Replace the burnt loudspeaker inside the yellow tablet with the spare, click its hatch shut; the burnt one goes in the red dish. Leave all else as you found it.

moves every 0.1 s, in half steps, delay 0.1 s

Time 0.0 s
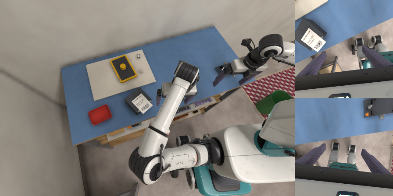C566 R608657339500600500600500505128e677602313 L534660314500600500600500504128e502610248

hold
R500496500 L500494500
R500482500e500482500 L500482500e500482500
R500466500e500464500 L500468500e500466500
R500454500e500456500 L500456500e500456500
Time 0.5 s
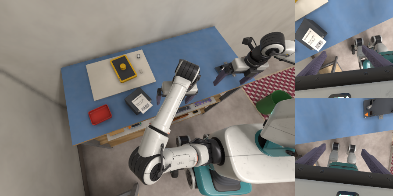C566 R608652339500600500600500505128e677598313 L534656314500600500600500504128e502606248

R500448500e499456498 L500446500e503454500
R500450500e499458498 L500450500e503456500
R500460500e500460500 L500462500e500460500
R500462500e500460500 L500464500e500460500
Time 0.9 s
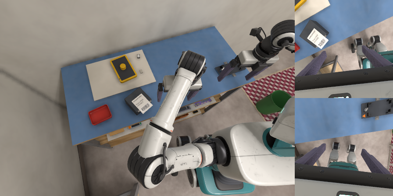C566 R608642338500600500600500505128e677589312 L534646314500600500600500504128e502596248

R500462500e500460500 L500462500e500460500
R500466500e501462502 L500464500e497462500
R500478500e502466503 L500476500e496470501
hold
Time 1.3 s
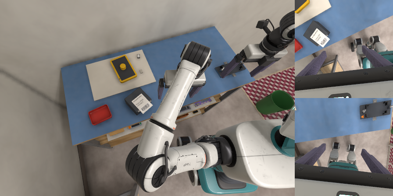C566 R608635338500600500600500505128e677580313 L534638314500600500600500504128e502588248

hold
hold
L500498500
hold
hold
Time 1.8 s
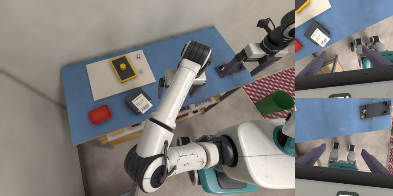C566 R608635338500600500600500505128e677580313 L534638314500600500600500504128e502588248

L498498501502498499500
L495498504504496495500
L489496506506494491500
L484496509507492490500e486520485
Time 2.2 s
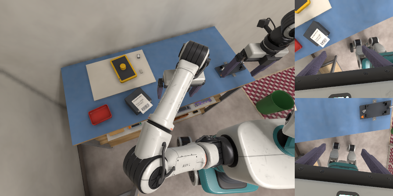C566 R608635338500600500600500505128e677580313 L533638314504600503600496507128e500590247

L481496512509490486500e484524482
L481494514511488482500e477536480
L476494518513488478500e473546480
L473496520514486475500e471554482
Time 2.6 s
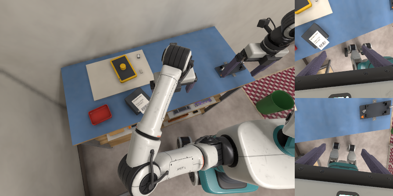C566 R608635338500600500600500505128e677580313 L528637317517598512597481514128e495598243

L472498523514486472500e470560487
L474502529514488469500e470566493
L476504535513488468500
L481506539513490468500
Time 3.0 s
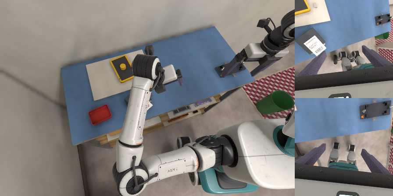C566 R608635338500600500600500505128e677580313 L522637324538589525588457520128e488613241

L489510546513492468500e475574524
L498510554510496467500e477576537
L505510561509500468500e481570549
L516508565508502471500e486562558
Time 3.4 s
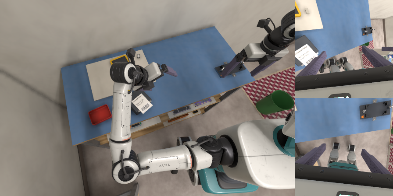C566 R608635338500600500600500505128e677580313 L521639335558574534573434518128e483629249

L530506570506504475500e495554566
Re502500499 L541502572504506479500e499542576
L552498573505508484500e504530579
Re500500500 L561490572506510488500e511514582
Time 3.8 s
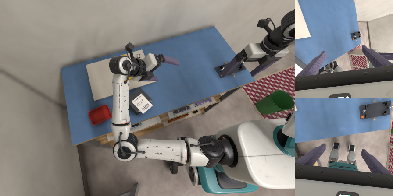C566 R608635339500600500600500504128e677580313 L530639351571561533562422512128e483639266

Re499500498 L567488570504512492500e517500582
Re500500497 L572482566503512498500e520486580
L574480559503510500500e526478575
L572478553504508505500e528470564
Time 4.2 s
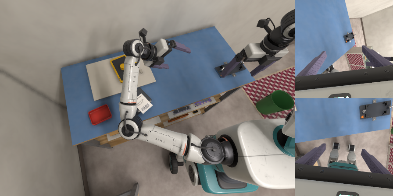C566 R608635339500600500600500504128e677579312 L546636366576559527560420504128e488637284

L567476547505508506500e529460558
L563476541506506511500e530460550
L558478534506504511500e529458543
L552478529506504511500e529458536
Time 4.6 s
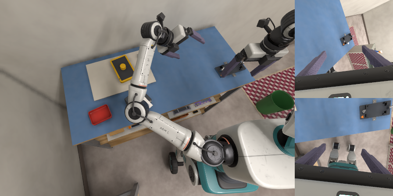C566 R608635339500600500600500504128e677580312 L560631375573564525566425499128e495628296

L544478525507502512500e527458530
L536482521505500514500e524462519
L528484517504500509500e521466514
L522486513503500508500
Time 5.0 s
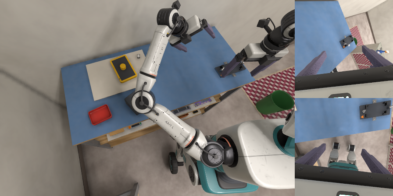C566 R608635339500600500600500504128e677580312 L568627380568569526572431495128e500619302

L514490509502500506500
L508494504502500503500
hold
L501500502
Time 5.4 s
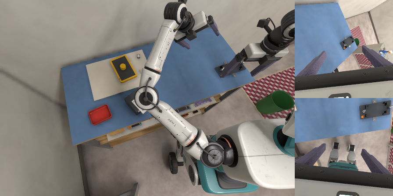C566 R608635338500600500600500505128e677580312 L570625381565571527574433494128e502617303

hold
hold
hold
B499500503
B496500511
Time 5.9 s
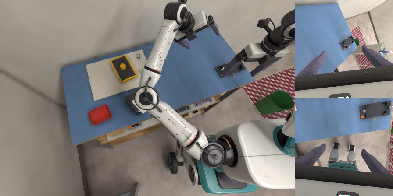C566 R607635338500600500600500505128e677580312 L570625381565571527574433494128e502617303

L499500498 B492500521
B489500531
L498498497 B485499539
B482499548
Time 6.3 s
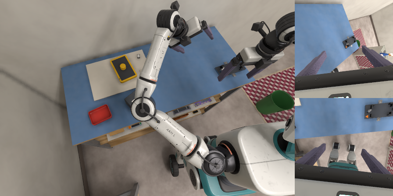C566 R600635332500600500599500514128e671580312 L559626371563571533574433501128e498617287

R499498498 L499498498 B480499556
L498500497 B478499562
B475499567
B473498572
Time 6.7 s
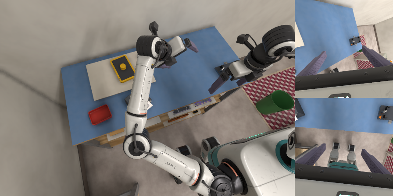C566 R585635317500600500595500532128e659580311 L537626348555571544573433515128e494617254

R500500497 B472498576
L500498500 B472498578
B471498579
B471498578
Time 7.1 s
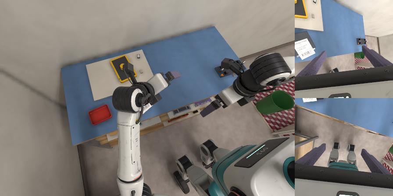C566 R571635294500600500584500554128e644580305 L518625312543570556567433532128e498617211

B472498577
B473498574
B475498570
B477498564
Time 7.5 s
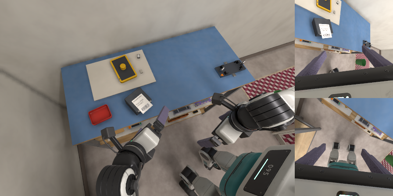C566 R564635269500600500570500571128e632580297 L507625275529570565558433546128e511617172

B479499558
B481499551
B484499544
R500500503 B487500535
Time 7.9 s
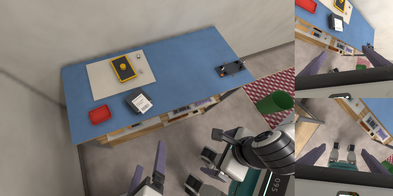C566 R562634251500600500557500582128e625580290 L505625248519570569550433555128e526617146

L501502504 B491500525
B494500516
R500500503 L501502504
B505500502
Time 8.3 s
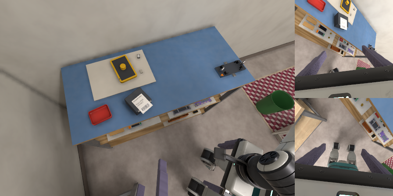C566 R562634245500600500553500585128e623580287 L506625239515570569547433558128e531617139

B514500503
R497502502 B524500507
L496502501 B533501511
B542501514
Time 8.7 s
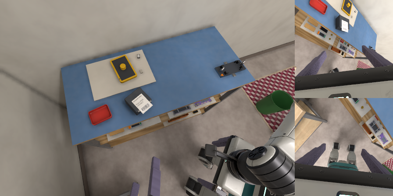C566 R553634249500600500551500586128e613580292 L497625241513571570546433559128e524617142

B549501516
B555500517
B560501518
B564501520
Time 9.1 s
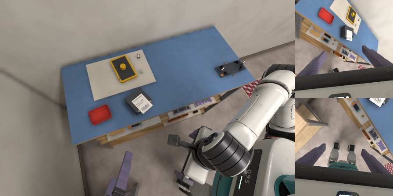C566 R530634256500600500547500588128e588580303 L475625246510571570543433561128e507617148

B566501521
L499500498 B567501521
B566502521
B564502520
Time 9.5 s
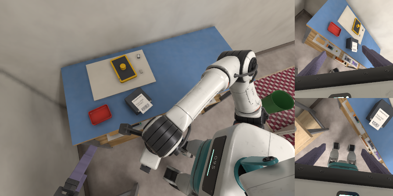C566 R505634263500600500542500591128e564580311 L450625249506571571539433563128e491617152

B560501519
L501500502 B555500517
B549500515
B541501513
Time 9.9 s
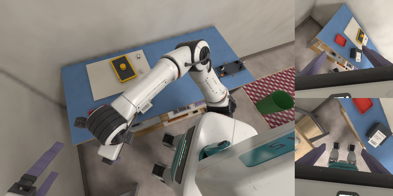C566 R477635269500600500536500593128e529580321 L423626252502571571535433566128e467617158

B533501511
B524500508
B514500504
hold
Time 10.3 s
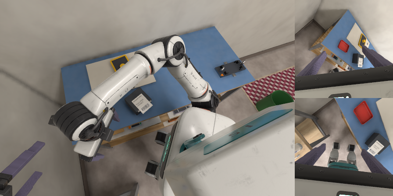C566 R466635270500600500534500594128e516580324 L412626252500571571533433567128e459617159

hold
hold
hold
hold
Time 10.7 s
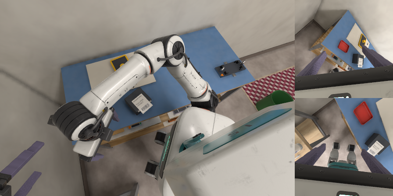C566 R466634270500600500534500594128e517580324 L412625252500571571534433567128e459617159

hold
R501502504500502500496 L502502503500500500494
R500510527500514500500 L511512522502500499500
R498522554500530500490 L522524543502502496483
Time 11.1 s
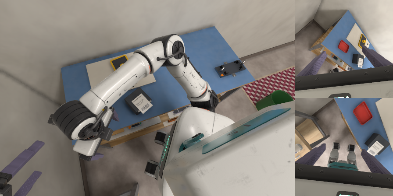C566 R466635272500600500538500593124e517580326 L413627253500570571533433566128e458618159

R497532580500542500500 L533532565502502496500
R499538596500552500494e533502565 L541540579502502493487
R501540602500556500500e538504564 L543544585502502493500
R499540603500556500493e535508561 L545544584504504495489
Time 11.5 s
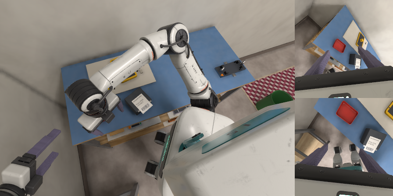C566 R466643292500600500569500572112e524581340 L422635270504569572531431565100e455620164

R498542601500554500500e533510555 L545544584504504495500
R498540601500554500494e533512550 L542546583504502492489
R499540603502556499500e532514546 L542544583504502492500
R499540603502556499494e528520544 L545544584504502495489
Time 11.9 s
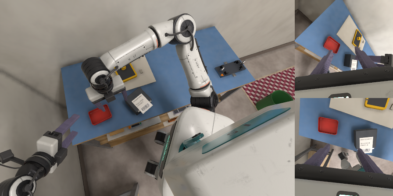C566 R465653315500600500593500537099e531584352 L431645289510567574529427562078e452623172

R499540603502554499500e522534553 L545542584504502495500
R498540601501554502494e519546558 L544544582505502494489
R496542602501556502500e517552557 L542544583505502494500
R499542603502556499493e517548547 L544544582502504493490
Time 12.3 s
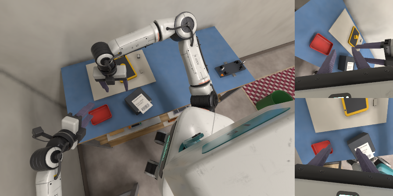C566 R465662337500600500600500495087e535593364 L441655307514564575527424560056e448626184

R499540603502554499500e517546542 L544544582502502493500
R498540601501554502494e514548539 L542544583504502495489
R498540601501554502500e514542532 L542542583504502495500
R499542603502554499494e510544527 L544544582505502494489
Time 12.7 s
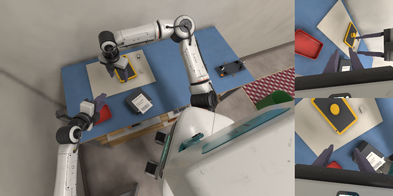C566 R464671360500600499589500454074e539603373 L451665326519562576524422558035e447630200

R499542603502556499500e506540521 L544544582505502494500
R498540601501556502494e502534516 L542544583504502495489
R497536597501552502500e498534514 L542542583504502495500
R499534588503546500500e494536512 L542542583504502495494
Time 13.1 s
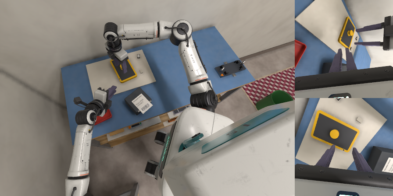C566 R464680382500600499562499421062e539612377 L461674345523559577522419555013e450636217

R497528567503536500500e492524506 L540542577504500495500
R499518546501524502500e494510502 L536536568504500495495
R500508523501512502500 L525526551
R499502506502502499497 L516518535502500499500
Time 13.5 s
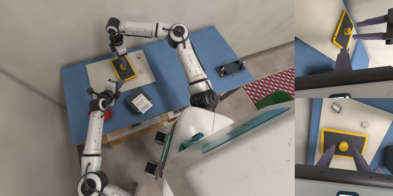C566 R464684393500600500545500411062e537615377 L469682360527557578519418553000e456643232

R499500498502500499497 L508510517502500499500
R499500498500500500497 L501502504
hold
hold
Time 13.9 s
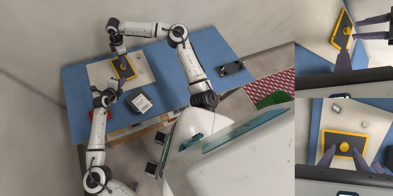C566 R464684393500600500545500411059e537615377 L469683362527556578518417553000e458644234

L500500500
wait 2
L506520515
R500502500500500500497 L511540532
R499520498 L513546535
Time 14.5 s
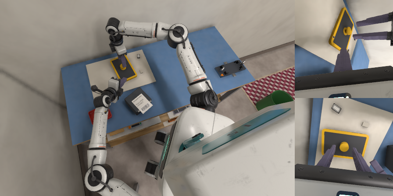C566 R464684393500600500545500411059e537615377 L471688365527556578519417553000e460647238

R499540496500498500500 L512538529
R496548495 L506532518
R498544497 L500526507
R499534498 L500522503
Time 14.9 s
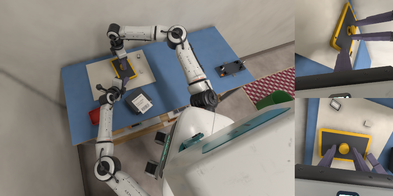C566 R463694392501600500546500411056e536619378 L472695369527556578518417553000e464652242

R500524500 L501522502
R500516500 L501524502
R498508501500500500497
R498502504
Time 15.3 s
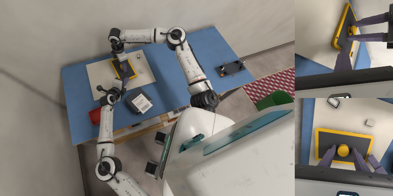C566 R464697392500600500546500411056e536620378 L472695369527554580518416551000e464653242

L500522500496500501500
hold
hold
hold
hold
